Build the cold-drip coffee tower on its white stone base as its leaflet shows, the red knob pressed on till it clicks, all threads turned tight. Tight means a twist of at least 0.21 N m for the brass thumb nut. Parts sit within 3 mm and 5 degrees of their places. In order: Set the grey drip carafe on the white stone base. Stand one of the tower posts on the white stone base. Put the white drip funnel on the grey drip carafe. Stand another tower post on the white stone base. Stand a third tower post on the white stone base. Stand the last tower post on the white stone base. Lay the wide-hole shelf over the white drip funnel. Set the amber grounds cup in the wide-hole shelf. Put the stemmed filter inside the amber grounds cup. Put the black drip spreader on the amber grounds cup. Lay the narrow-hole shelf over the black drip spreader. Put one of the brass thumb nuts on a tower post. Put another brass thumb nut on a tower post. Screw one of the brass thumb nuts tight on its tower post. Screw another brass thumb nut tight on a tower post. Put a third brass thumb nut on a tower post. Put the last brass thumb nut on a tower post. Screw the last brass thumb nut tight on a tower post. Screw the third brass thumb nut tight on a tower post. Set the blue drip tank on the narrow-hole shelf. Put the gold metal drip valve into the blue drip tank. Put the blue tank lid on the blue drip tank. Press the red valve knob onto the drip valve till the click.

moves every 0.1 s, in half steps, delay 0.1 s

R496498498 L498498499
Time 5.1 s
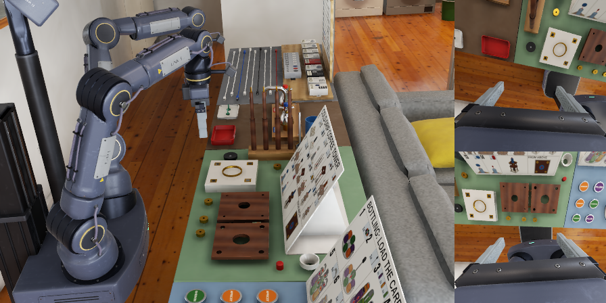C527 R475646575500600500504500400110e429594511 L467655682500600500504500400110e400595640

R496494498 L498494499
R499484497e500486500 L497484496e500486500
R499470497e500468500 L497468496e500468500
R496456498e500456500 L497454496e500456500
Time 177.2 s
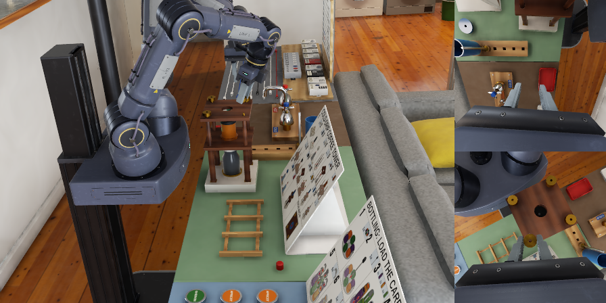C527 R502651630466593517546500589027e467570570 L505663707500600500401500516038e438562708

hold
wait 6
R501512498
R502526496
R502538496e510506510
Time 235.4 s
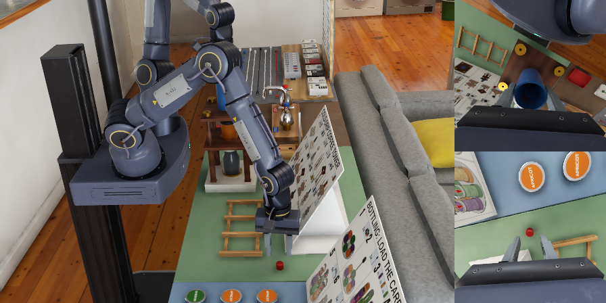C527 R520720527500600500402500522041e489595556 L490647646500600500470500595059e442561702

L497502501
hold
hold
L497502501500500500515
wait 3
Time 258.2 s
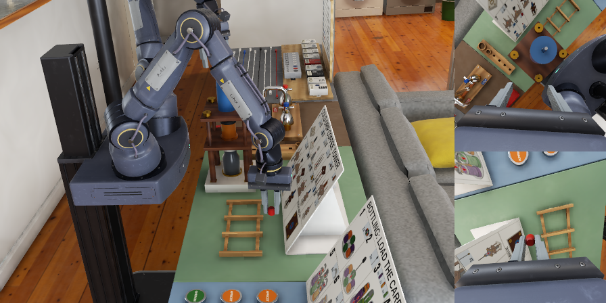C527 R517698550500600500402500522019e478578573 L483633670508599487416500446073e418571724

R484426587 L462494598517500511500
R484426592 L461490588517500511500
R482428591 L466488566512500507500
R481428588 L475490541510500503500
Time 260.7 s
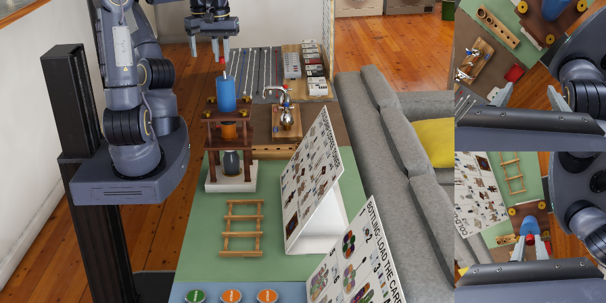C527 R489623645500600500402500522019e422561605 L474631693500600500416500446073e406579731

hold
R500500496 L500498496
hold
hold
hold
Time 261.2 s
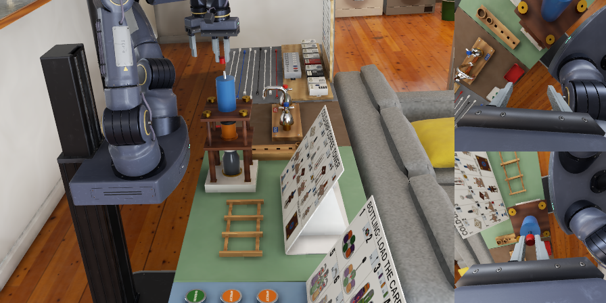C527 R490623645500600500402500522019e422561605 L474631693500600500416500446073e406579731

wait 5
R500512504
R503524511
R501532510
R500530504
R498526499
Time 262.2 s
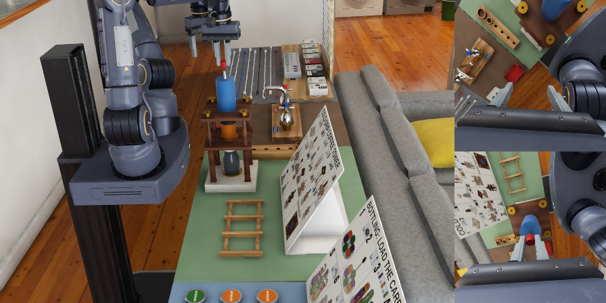C527 R490627646500600500402500522019e423562607 L474631693500600500416500446073e406579731

R499522497
hold
R499504497
hold
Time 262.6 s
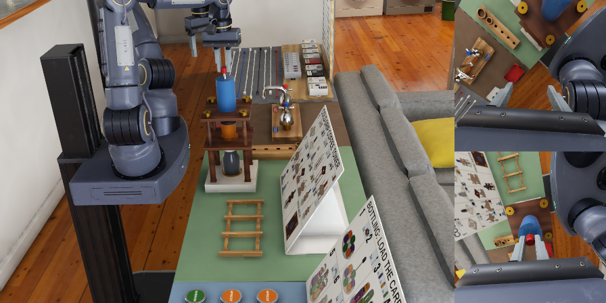C527 R490632647500600500402500522019e423562608 L474631693500600500416500446073e406579731

hold
R497508496
R497516496
R498514499
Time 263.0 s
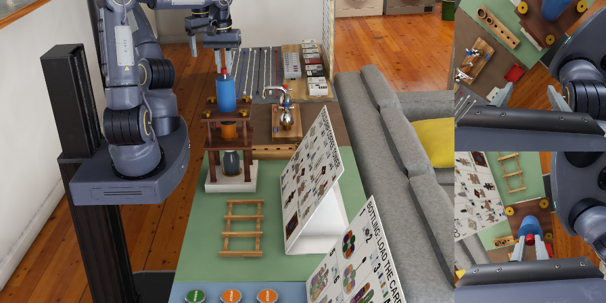C527 R490633646500600500402500522019e423562608 L474631693500600500416500446073e406579731

hold
L499500497
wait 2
R497514496
R497518496
R497524496
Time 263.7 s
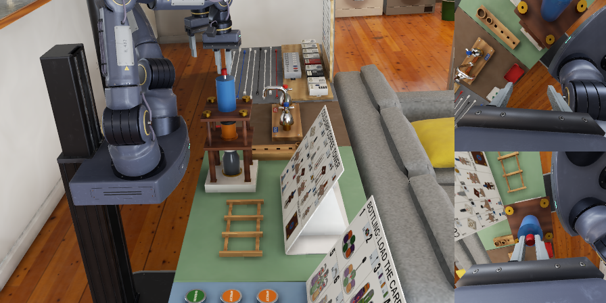C527 R490633647501600501402500522019e423562608 L474631693500600500416500446073e406579731

R498528495
hold
hold
R499510497
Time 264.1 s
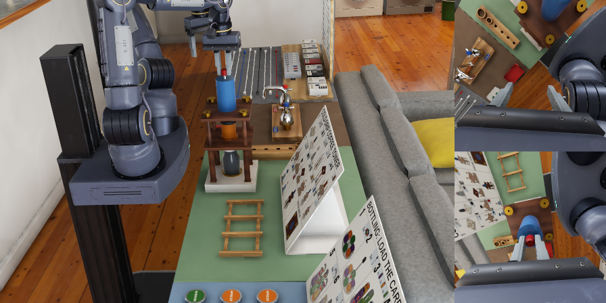C527 R490635647500600501402500522019e423562608 L474631693500600500416500446073e406579731

R499504497
R499502497
hold
R497502496
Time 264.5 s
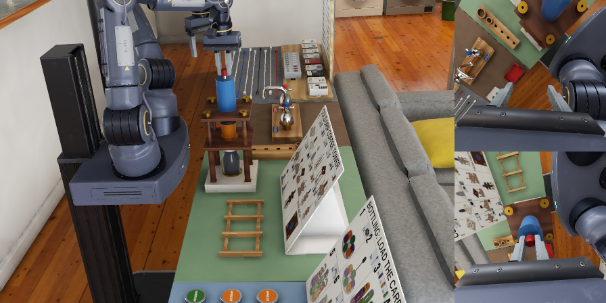C527 R490635647500600500402500522019e423562608 L474631693500600500416500446073e406579731

hold
R497502496500500500515
hold
hold
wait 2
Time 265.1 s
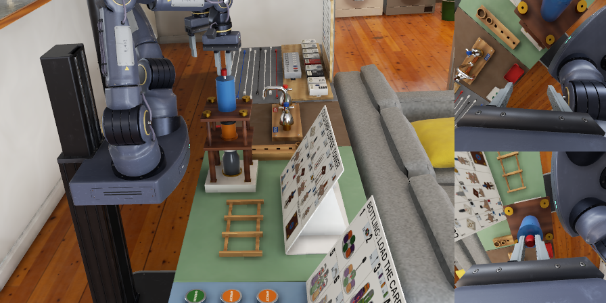C527 R490635646500600501402500522027e423562608 L474631693500600500416500446073e406579731

hold
R499496497
R499482497
R499468497
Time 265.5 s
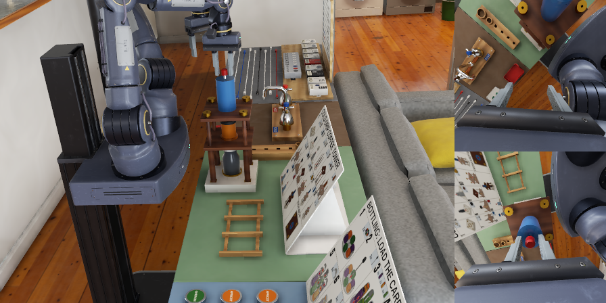C527 R490634646500600500402500522034e423562608 L474631693500600500416500446073e406579731

R498464495
R497468489500500500536
R495472472e491496484
R492476452
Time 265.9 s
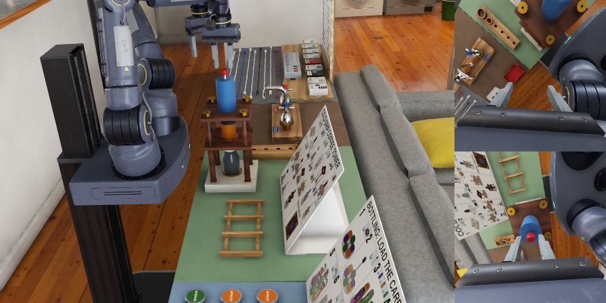C527 R490628645500600500402500522034e423561606 L474631693500600500416500446073e406579731

R489476430
R486474414
R488474411
R487474415
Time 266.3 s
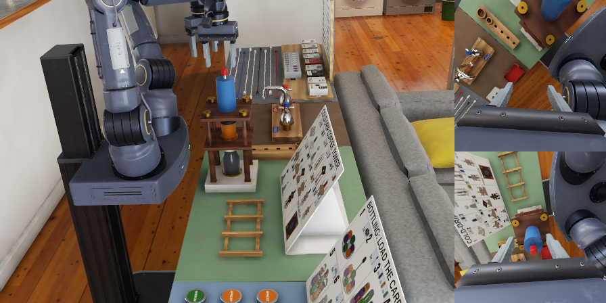C527 R488623631500600501402500522070e419559596 L474631693500600500416500446073e406579731

R490478435
R492486457
R496492477
hold
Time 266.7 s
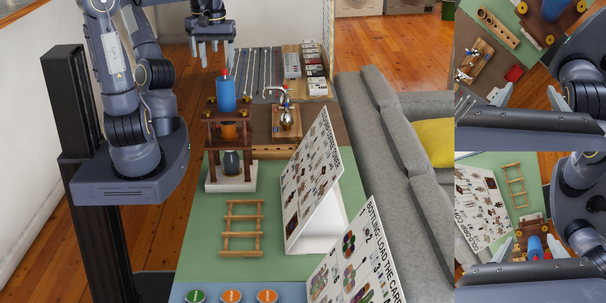C527 R487619619500600501402500522070e417557583 L474631693500600500416500446073e406579731

hold
R498500499
hold
hold
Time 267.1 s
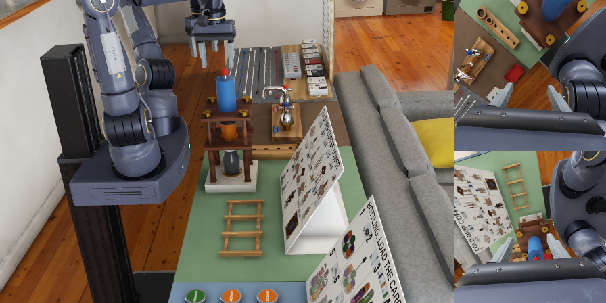C527 R487619619500600500402500522070e417557582 L474631693500600500416500446073e406579731

hold
hold
hold
hold
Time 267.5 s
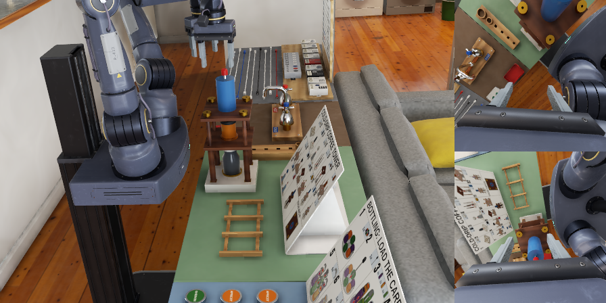C527 R487619619500600500402500522070e417557582 L474631693500600500416500446073e406579731

hold
hold
hold
hold
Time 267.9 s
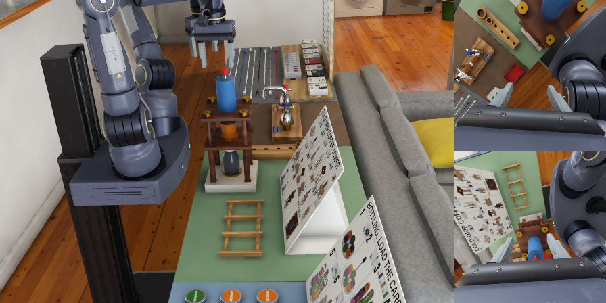C527 R487619619500600500402500522070e417557582 L474631693500600500416500446073e406579731

done
